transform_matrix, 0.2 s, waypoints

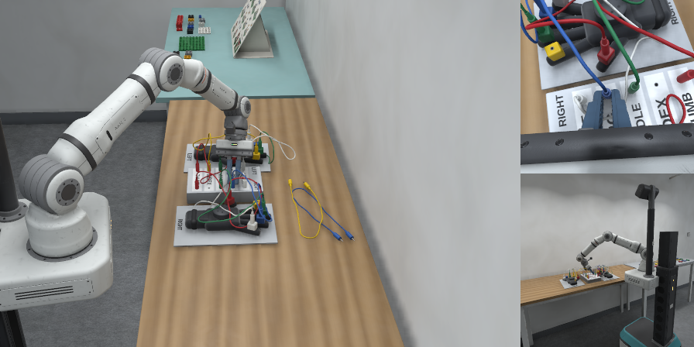R 535 308 61, -17 -56 -81, -96 29 0, 11. Base. Camera 247 -1302 1051, 19 84 -51, 98 -22 1
matrix: -0.232 -0.958 -0.166 0.535 -0.779 0.285 -0.559 0.308 0.583 0.000 -0.812 0.061; gripper: 0.011
base: 0.000 0.000 0.000

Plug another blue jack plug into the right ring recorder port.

matrix: -0.234 -0.959 -0.161 0.535 -0.784 0.284 -0.552 0.308 0.575 -0.003 -0.818 0.061; gripper: 0.000
